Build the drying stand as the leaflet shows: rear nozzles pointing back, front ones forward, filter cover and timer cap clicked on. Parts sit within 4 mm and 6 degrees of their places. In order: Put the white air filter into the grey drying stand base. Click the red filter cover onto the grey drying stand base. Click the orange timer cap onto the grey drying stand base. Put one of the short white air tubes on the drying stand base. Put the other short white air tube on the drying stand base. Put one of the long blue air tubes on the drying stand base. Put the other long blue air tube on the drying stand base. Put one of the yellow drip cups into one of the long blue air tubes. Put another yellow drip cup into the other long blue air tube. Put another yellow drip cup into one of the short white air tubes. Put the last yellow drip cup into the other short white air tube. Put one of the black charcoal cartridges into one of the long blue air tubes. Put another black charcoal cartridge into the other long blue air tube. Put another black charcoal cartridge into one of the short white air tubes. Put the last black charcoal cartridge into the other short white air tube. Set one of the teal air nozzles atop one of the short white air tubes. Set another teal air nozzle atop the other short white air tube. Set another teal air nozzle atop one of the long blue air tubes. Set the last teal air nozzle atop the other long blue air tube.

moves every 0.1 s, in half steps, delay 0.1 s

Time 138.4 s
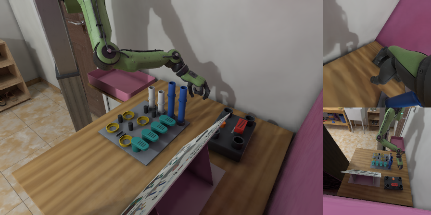C537 R547635454518598497590482459044t515518624i524576626m506576625r490540566e450579434

R500452500e501452498
R500456500e500454500
R500466500e500460504
R500482500
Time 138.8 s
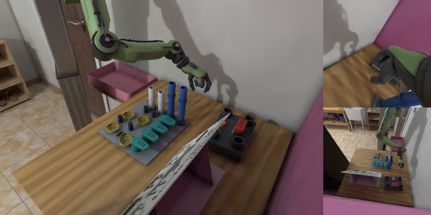C537 R547626454518598497590483459044t515518624i524576626m506576625r490540566e450569434

hold
hold
hold
hold
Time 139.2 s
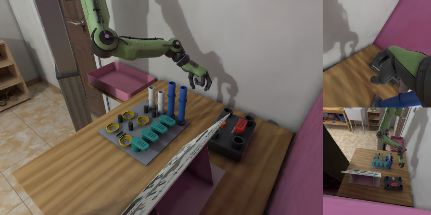C537 R547624454517598497590483459044t515518624i524576626m506576625r490540566e449566435

R491502504501494498500
R480506507501488498500
R467510508501480498500
R461512512502474497500
